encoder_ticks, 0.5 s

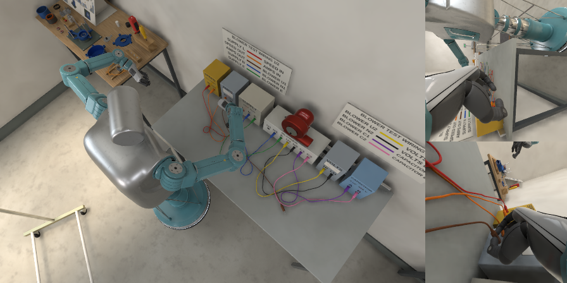R joints 64 24 -73 72 87 -35 -69, 588 -25 46, 47 15 -87, -4 99 16, 2, tips 18 34 106, 19 57 108, 7 46 62. L joints 47 95 -63 96 149 -64 -152, 380 424 140, 58 -27 -77, 42 91 0, 13, tips 17 -27 107, 17 -67 108, 6 -44 74. Torso joints 352. Base. Camera 22 -631 1358, 23 35 -91, 68 -72 -11
2771,2318,1221,2868,3043,1645,1266,2,18,34,106,19,57,108,7,46,62,2583,3130,1329,3138,3743,1319,317,13,17,-27,107,17,-67,108,6,-44,74,352,0,0,2048

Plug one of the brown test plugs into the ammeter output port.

2803,2240,1263,2693,3156,1521,1158,0,18,42,103,20,49,102,7,46,63,2583,3129,1329,3136,3741,1318,318,13,17,-27,107,17,-66,108,6,-44,74,352,0,0,2048
